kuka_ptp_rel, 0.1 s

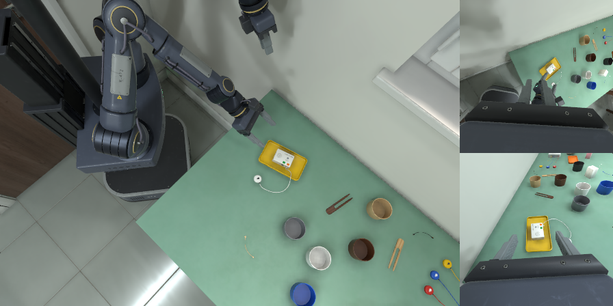R joints -71 61 -73 117 128 -7 106, 531 -212 914, 67 -47 -58, -58 -82 0, 79. L joints -44 31 -8 61 -13 75 50, 517 -43 1146, 36 -23 -91, 19 -93 31, 19. Torso joints 430. Base. Camera 303 -543 1786, 10 30 -95, 99 -13 7

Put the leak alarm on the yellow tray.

END
